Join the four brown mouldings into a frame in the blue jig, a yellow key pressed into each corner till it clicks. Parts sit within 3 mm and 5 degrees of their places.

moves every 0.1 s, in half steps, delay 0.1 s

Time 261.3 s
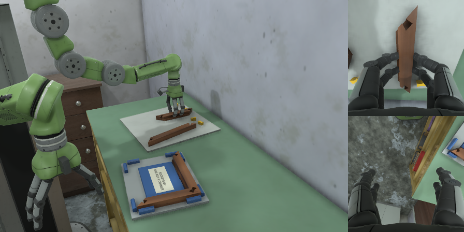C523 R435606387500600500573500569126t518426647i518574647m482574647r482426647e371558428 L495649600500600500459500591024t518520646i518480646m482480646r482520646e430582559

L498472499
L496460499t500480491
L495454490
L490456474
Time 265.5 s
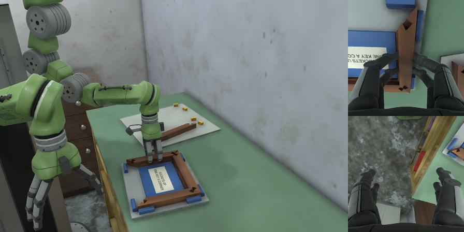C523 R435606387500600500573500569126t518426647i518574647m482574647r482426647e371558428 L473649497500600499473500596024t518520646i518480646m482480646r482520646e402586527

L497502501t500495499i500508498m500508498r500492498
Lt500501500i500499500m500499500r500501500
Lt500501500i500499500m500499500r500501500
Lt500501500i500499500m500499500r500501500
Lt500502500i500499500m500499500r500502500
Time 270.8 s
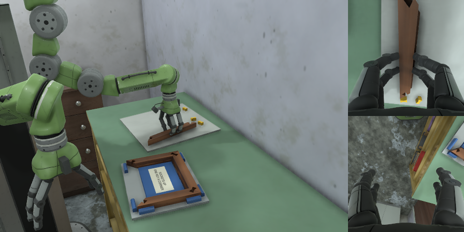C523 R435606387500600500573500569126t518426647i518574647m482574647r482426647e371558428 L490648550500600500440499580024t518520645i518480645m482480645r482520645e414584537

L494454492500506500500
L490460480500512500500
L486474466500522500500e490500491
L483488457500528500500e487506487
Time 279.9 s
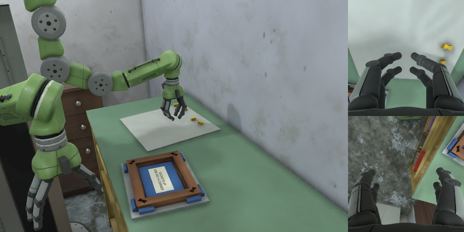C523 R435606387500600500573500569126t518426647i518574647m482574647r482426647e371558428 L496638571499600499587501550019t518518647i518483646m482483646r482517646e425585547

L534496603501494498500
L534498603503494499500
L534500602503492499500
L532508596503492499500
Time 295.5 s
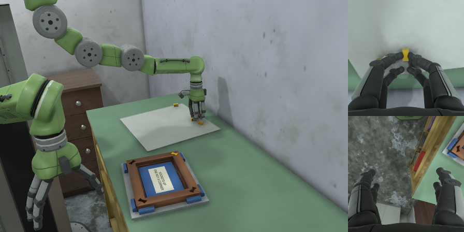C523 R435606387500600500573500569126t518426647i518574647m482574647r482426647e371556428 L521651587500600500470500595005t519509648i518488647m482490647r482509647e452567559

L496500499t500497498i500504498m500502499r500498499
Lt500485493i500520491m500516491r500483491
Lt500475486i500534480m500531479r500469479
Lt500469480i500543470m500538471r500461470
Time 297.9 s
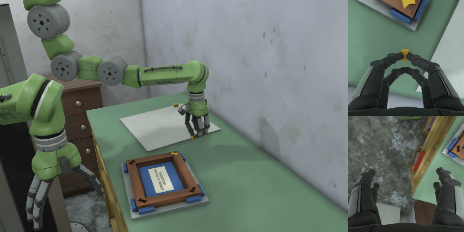C523 R435606387500600500573500569126t518426647i518574647m482574647r482426647e371557429 L517638516500600501435500576001t519506646i518489646m482495645r482504645e440571527

L490498388500482500500
L491498386500482500500
L490496383498482499500
L489496385498482499500
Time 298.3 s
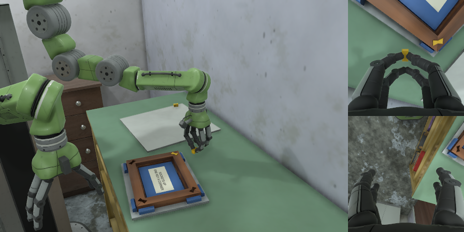C523 R435606387500600500573500569126t518426647i518574647m482574647r482426647e371557429 L516638492500600501426499567001t519506646i518489646m482495645r482504645e442567516

L490496388498482499500
L490498394498484499500
L492498403498484499500
L494504422498488499500
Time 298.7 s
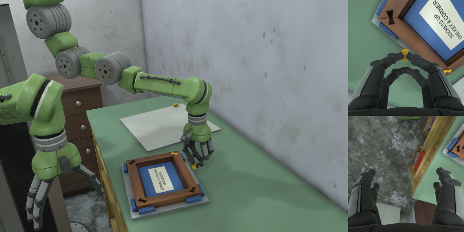C523 R435606387500600500573500569126t518426647i518574647m482574647r482426647e371557429 L514638468500600501418499557001t519506646i518489646m482495645r482504645e445562504

L494512441498490499500
L493514462
L494510479
L494506492498498499500
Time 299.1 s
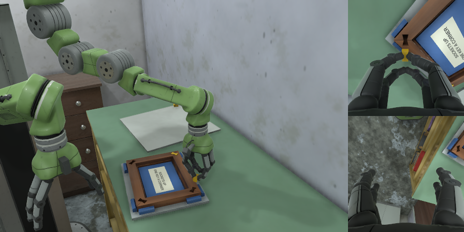C523 R435606387500600500573500569126t518426647i518574647m482574647r482426647e371557429 L514641456500600500415499552001t519506646i518489646m482495645r482504645e449558495

hold
hold
hold
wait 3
L495496503
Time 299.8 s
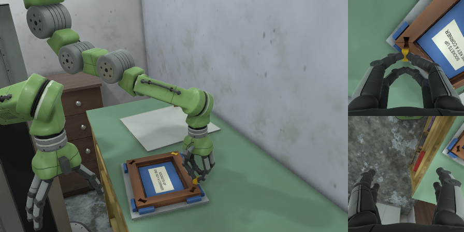C523 R435606387500600500573500569126t518426647i518574647m482574647r482426647e371557429 L514642456500600500414500551001t519506646i518489646m482495645r482504645e449558495

hold
hold
hold
L488502492e498506493
Re503498497 L481506481501502498500e493518489
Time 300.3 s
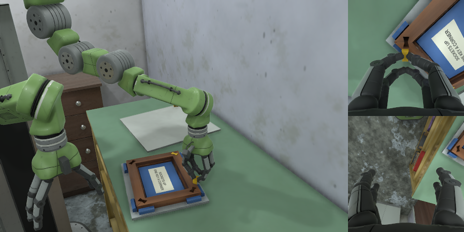C523 R435606387500600500573500569126t518426647i518574647m482574647r482426647e371557429 L513641456500600500414500551001t519506646i518489646m482495645r482504645e449558495

L480506479
L483504480
L489504488
L493504496
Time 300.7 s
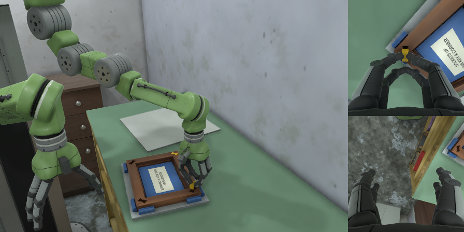C523 R435606387500600500573500569126t518426647i518574647m482574647r482426647e371557429 L510643452500600500415500552001t519506646i518489646m482495645r482504645e447561493

L496504501
L495504503500500500500
L495504503
L495504503
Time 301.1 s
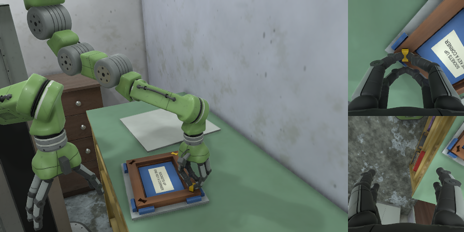C523 R435606387500600500573500569126t518426647i518574647m482574647r482426647e371557429 L510645451500600500414500552001t519506646i518489646m482495645r482504645e447561493

L496504501
L496502501
L496500501
hold
hold
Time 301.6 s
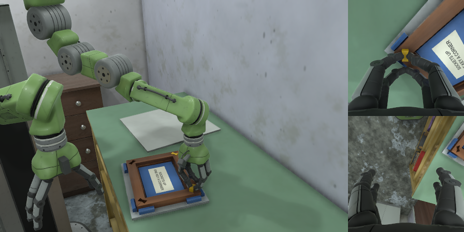C523 R435606387500600500573500569126t518426647i518574647m482574647r482426647e371557429 L510646451500600500414500552001t519506646i518490646m482495645r482504645e448561493

Lt500484492i500524488m500521488r500479488
L495498503t499500500i500501500m500501500r500499500
Lt500501500i500499500m500499500r500501500
L495496503t500501500i500499500m500499500r500501500
Lt500501499i500499499m500499499r500501499
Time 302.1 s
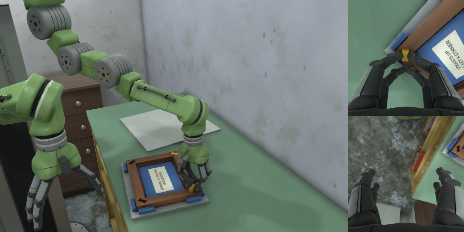C523 R435606387500600500573500569126t518426647i518574647m482574647r482426647e371557429 L510646451500600500414500552005t519509647i518488647m482493646r482506646e448561493

L497492501t500502499i500498499m500498499r500502499
L498486499t500505499i500496499m500495500r500506500
L499484497t500498500i500499500m500500501r500499501
L496488499i500499501
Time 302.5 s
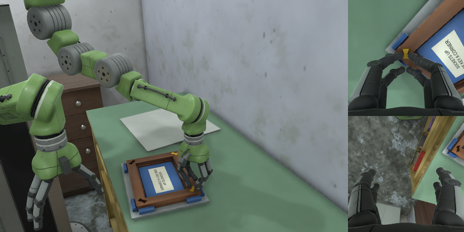C523 R435606387500600500573500569126t518426647i518574647m482574647r482426647e371557429 L511644451500600500414500552011t519512646i518485646m482489646r482510646e448561493

L496490501i500499501r500497501
L495494503t500496500m500504500r500496500
L497498503t500496500i500499500m500504500
L497502503m500504500r500497500
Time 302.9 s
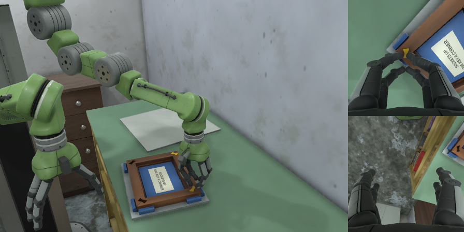C523 R435606387500600500573500569126t518426647i518574647m482574647r482426647e371557429 L510643451500600500414500552007t519507646i518484647m482492646r482507647e448560493

L497504501t500490495i500518493m500516492r500483491
L496508501t500480488i500534482m500531480r500468479
L496510501t500474482i500541473m500540469r500458467
L495514503t500481487i500530481m500532477r500466476
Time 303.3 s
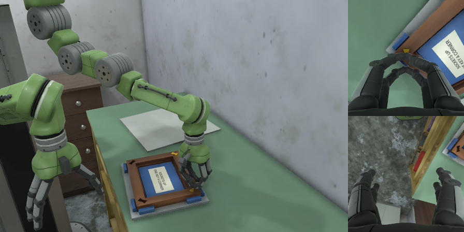C523 R435606387500600500573500569126t518426647i518574647m482574647r482426647e371557429 L511645451500600500414500552000t519501644i518491644m482495646r482504646e448560492

L495516503t500488492i500521489m500524485r500475484
L495522503t500495497i500511495m500514492r500485492
L495526503t500502500i500501499m500504497r500495497
L494528504t500504502i500498501m500501499r500498499
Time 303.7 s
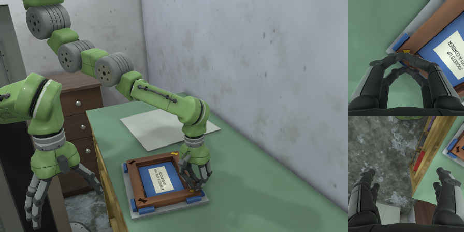C523 R434606387500600500573500569126t518426647i518574647m482574647r482426647e371557429 L511646451501600499415501552000t519501643i518491645m482494646r482504646e449560492

L494530504t500499500i500505498m500508496r500492495
Lt500489494i500521489m500524485r500477485
Lt500480486i500534476m500536471r500465471
L494528504t500480486r500466471
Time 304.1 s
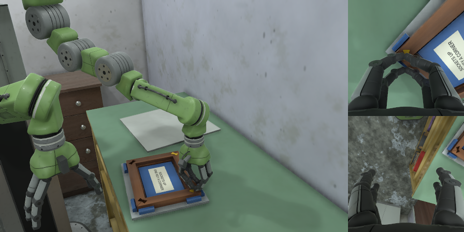C523 R434606387500600500573500569126t518426647i518574647m482574647r482426647e371557428 L511647451500600499415501552000t518501641i518491643m482493644r482503644e450560492

Lt500484489i500529480m500531476r500470475
Lt500490495i500520489m500523485r500478484
Lt500515506i500490505m500491503r500509503
Lt500515506i500490506r500509504
Lt500515505m500491503r500509503
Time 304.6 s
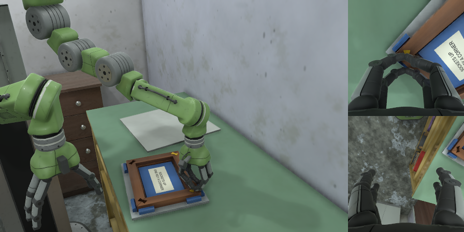C523 R434606387500600500573500569126t518426647i518574647m482574647r482426647e371557428 L511647450501600499415501552000t518502640i518492642m482493643r482504643e450560491

Lt500514506r500507503
Lt500514506i500491505m500498501r500505503
Lt500512505i500493504r500504502
Lt500515505i500494504m500497500r500508502
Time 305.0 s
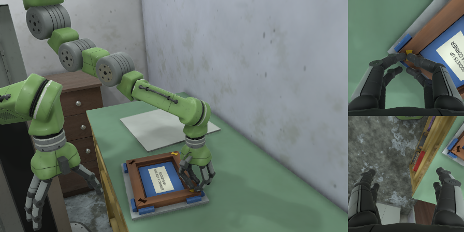C523 R435606387500600500573500569126t518426647i518574647m482574647r482426647e371557428 L512647450501600499415502552000t518508641i518492643m482485646r482508645e450560491

Li500496504r500507502
Li500496503m500498500
Lt500509503i500497503m500498500
L484520510i500497503
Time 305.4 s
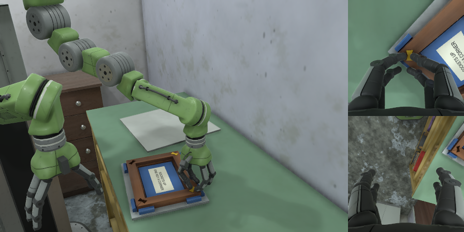C523 R435606387500600500573500569126t518426647i518574647m482574647r482426647e371557428 L512647450501600499414502552007t518516643i518494644m482482647r482510645e450560491

Re503498499 L484506510i500495503e488522505
L486494510t500497500i500503497m500515494r500494496e488520505
L489484509t500485494i500517489m500528487r500481489e491510503
L495470515502496501500t500480492i500522486m500529485r500477486e493504508
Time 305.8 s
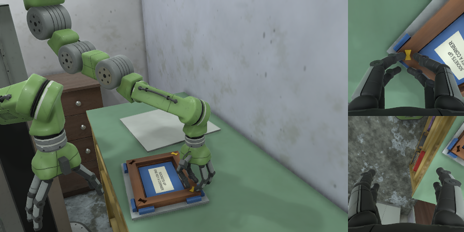C523 R435606387500600500573500569126t518426647i518574647m482574647r482426647e371557429 L511646451500600500414500552008t518518644i518494643m482489644r482507643e448563493

L496462532500492500500t500489496i500511494m500516492r500486493
L499464556500484500500t500506505i500482507m500488505r500513505
L501472576500478500500
L505484594502474501500i500485506
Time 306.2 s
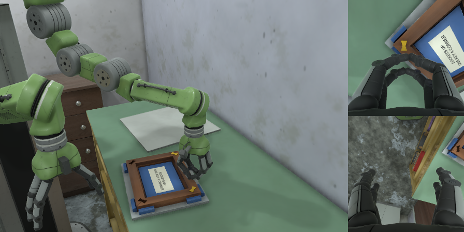C523 R435606387500600500573500569126t518426647i518574647m482574647r482426647e371556429 L511640457500600500411500547000t518511643i518498641m482493643r482506642e445566497

L507494607502470501500
L508498612500468500500
L506498611500468500500
L506498611502468501500
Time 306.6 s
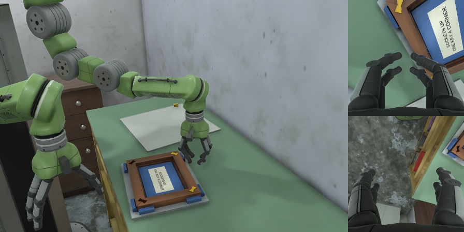C523 R435606387500600500573500569126t518426647i518574647m482574647r482426647e371556429 L513638478500600500404500527018t518517647i518483647m482483646r482517646e441570509

L505498613502468501500
L506500611502468501500
L506500611502468501500
L508498612500468500500
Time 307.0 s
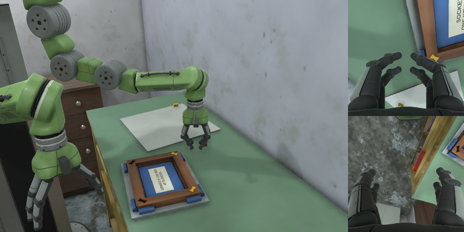C523 R435606387500600500573500569126t518426647i518574647m482574647r482426647e371556429 L515638502500600500400500503018t518517647i518483647m482482647r482517646e439572520

L508498612500468500500
L508498612503468499500
L506498611503468499500
L506498611502468501500
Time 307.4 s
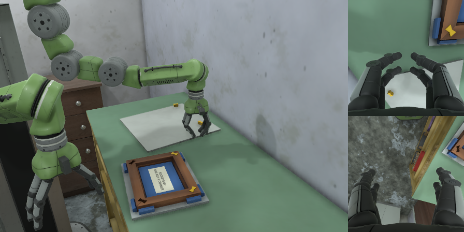C523 R435606387500600500573500569126t518426647i518574647m482574647r482426647e371556429 L517638526500600500402500480018t518517647i518483647m482482647r482517646e440572530

L506498611500468500500
L508496612501468498500
L506498611503466499500
L508504606503468499500
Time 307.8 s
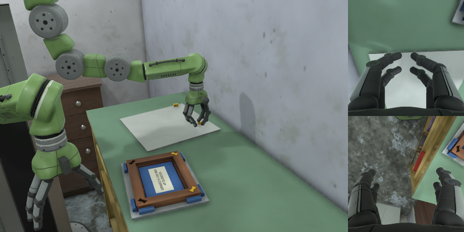C523 R435606387500600500573500569126t518426647i518574647m482574647r482426647e371556429 L519638553500600500411500454018t518517647i518483647m482482647r482517646e443569542

L507516597500472500500
L505522583500476500500
L502524566503482499500
L500520546503488499500
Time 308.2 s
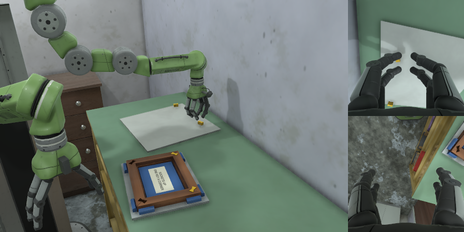C523 R435606387500600500573500569126t518426647i518574647m482574647r482426647e371556429 L521641570499600499421499439018t518517647i518483647m482482647r482517646e447567550

L500514527501492498500
L498506514
L497502503
hold
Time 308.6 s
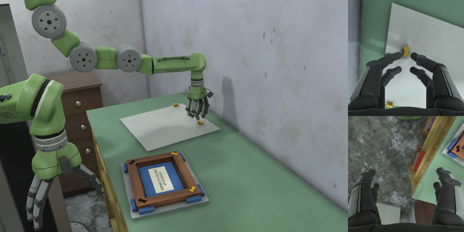C523 R435606387500600500573500569126t518426647i518574647m482574647r482426647e371556428 L521645578500600500425500434018t518517647i518483647m482482647r482517646e449567553

hold
hold
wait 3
L497498497
hold
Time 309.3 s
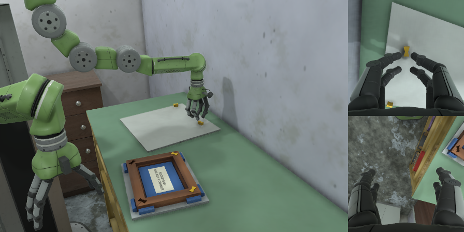C523 R435606387500600500573500569126t518426647i518574647m482574647r482426647e371556428 L521645578500600500425500434018t518517647i518483647m482482647r482517646e449567553

hold
L497498501
L497506501
L496516499
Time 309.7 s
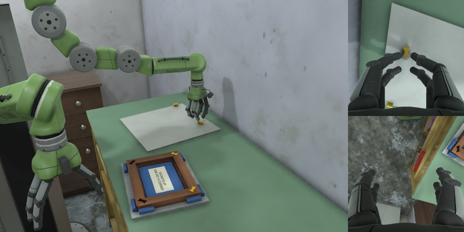C523 R435606387500600500573500569126t518426647i518574647m482574647r482426647e371556428 L522645577500600500425500434018t518517647i518483647m482482647r482517646e449567553

L496520499
L496520499t500497500i500503500m500503500r500498500
L497514501t500495500i500505500m500505500r500496500
L496510499t500495500i500505500
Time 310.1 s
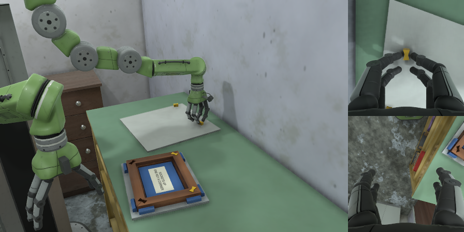C523 R435606387500600500573500569126t518426647i518574647m482574647r482426647e371556428 L521650577500600500425500434016t518515647i518484647m482484647r482517646e450568553

Lt500495500i500505500m500505500r500496500
Lt500495500i500505500m500505500r500496500
Lt500495500i500505500m500505500r500496500
Lt500500499i500501500m500505500r500496501
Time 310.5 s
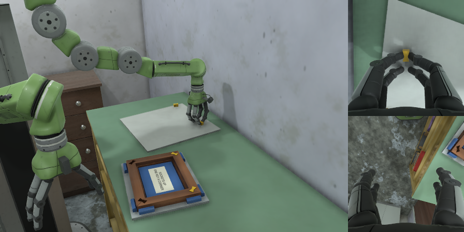C523 R435606387500600500573500569126t518426647i518574647m482574647r482426647e371556429 L521651577500600500425500434006t518510647i518489647m482490647r482512646e450568553

L497498501t500501499i500500499m500505500r500496500
Lm500504500r500495500
Lt500494498i500510496m500507497r500492497
Lt500484493i500523489m500520489r500480489
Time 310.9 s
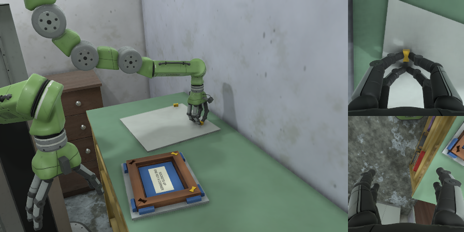C523 R435606387500600500573500569126t518426647i518574647m482574647r482426647e371556428 L522651577500600500425500434007t518511647i518489647m482494647r482508647e451568554

Li500523489
L496490499t500485493m500519489r500481489
L496482499t500485493i500522489m500520489
L496474499t500484492i500523488m500520488r500480489
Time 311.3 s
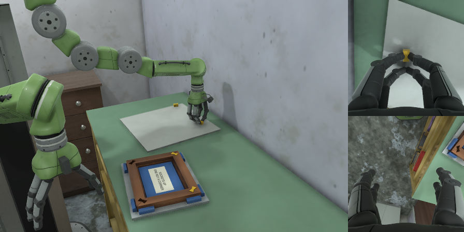C523 R435606387500600500573500569126t518426647i518574647m482574647r482426647e371556428 L522650577500600500425500434002t518509646i518491646m482495646r482506646e450568553

L494470498i500524488m500521488r500479488
L485466487500504500500t500483491i500525487m500522487
L472462470500512500500t500482491r500478487
L457460450500522500500t500481490i500528485m500525485r500475485e452526468
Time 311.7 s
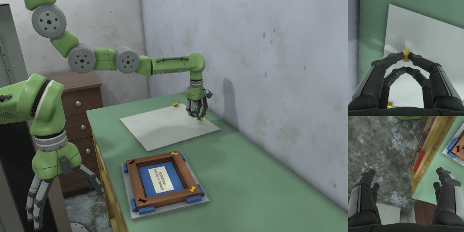C523 R435606387500600500573500569126t518426647i518574647m482574647r482426647e371556428 L520644575500600500423500436002t518509646i518491646m482496646r482506646e448567552

L446462438500528500500t500478488i500531481m500528481r500472482
L437476427499534502500t500475485i500535477m500532477r500468478
L432490417499538502500t500473483i500538474m500535474r500465475
L431498415499540502500t500471481i500540470m500537471r500463471
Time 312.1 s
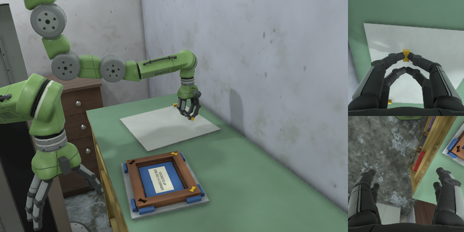C523 R435606387500600500573500569126t518426647i518574647m482574647r482426647e371556428 L509637562501600501411501454001t518509646i518491646m482496645r482506645e435573544

L429500414499540502500r500463472
L429500414499540502500t500472482
L430500412499540502500
L430500412497538501500
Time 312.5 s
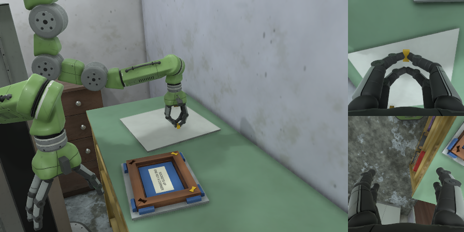C523 R435606387500600500573500569126t518426647i518574647m482574647r482426647e371556429 L493637541501600501401501484001t518508646i518491646m482496645r482505645e415579535

L429502414497538501500
L429502414499540502500
L429500414499540502500
L427500415499540502500e446508493
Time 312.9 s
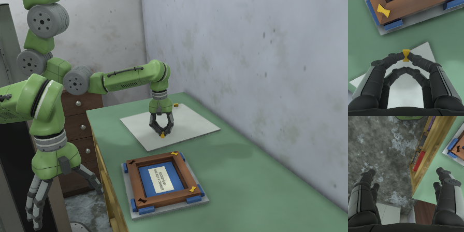C523 R435606387500600500573500569126t518426647i518574647m482574647r482426647e371556429 L479637523501600501401501513001t518508646i518491646m482496645r482505645e401580531

L428500416497540501500e451510497
L433500422497536501500
R497498501 L497498501500500500500
hold
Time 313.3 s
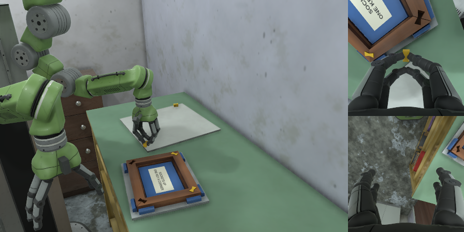C523 R435606387500600500573500569126t518426647i518574647m482574647r482426647e371556429 L467637510501600501406501534001t518508646i518491646m482496645r482505645e393581531

R499500502 L517500520
hold
hold
hold
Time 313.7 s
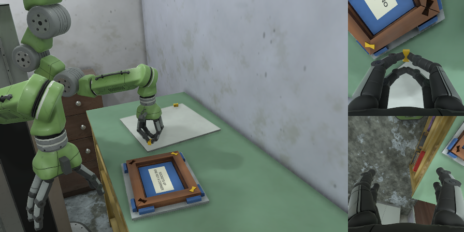C523 R435607387500600500573500569126t518426647i518574647m482574647r482426647e371557429 L472637514501600501404500527001t518508646i518491646m482496645r482505645e396581531

hold
hold
hold
hold
hold
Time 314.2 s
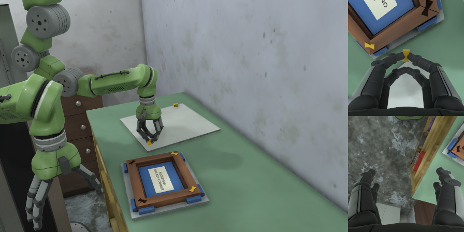C523 R435606387500600500573500569126t518426647i518574647m482574647r482426647e371557429 L471637514501600501404501527001t518508646i518491646m482496645r482505645e396581531

hold
B499501500
B490504500
B478509500
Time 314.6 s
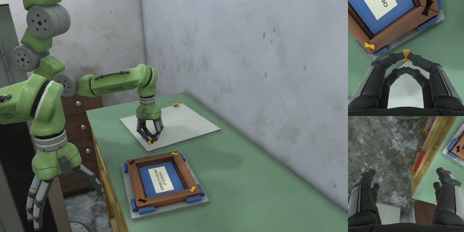C523 R435607387500600500573500569126t518426647i518574647m482574647r482426647e371557429 L472637515501600501404501527001t518508646i518491646m482496645r482505645e396581531

B469512500
B472511500
B483506500
hold
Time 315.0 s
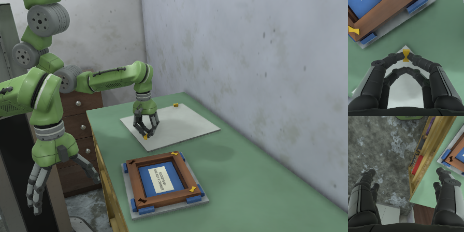C523 R430605400500600500573500569126t518426647i518574647m482574647r482426647e366557440 L466637527501600500404501527001t518508646i518491646m482496645r482505645e391581541

hold
hold
hold
hold
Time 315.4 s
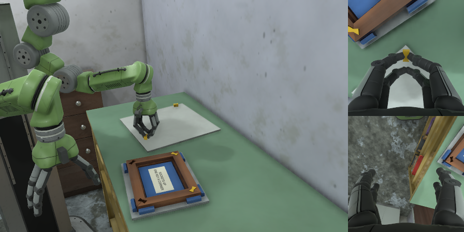C523 R431608397499600501573500569126t518426647i518574647m482574647r482426647e367557440 L467638525501600501404500527001t518508646i518491646m482496645r482505645e391581542

hold
hold
hold
hold
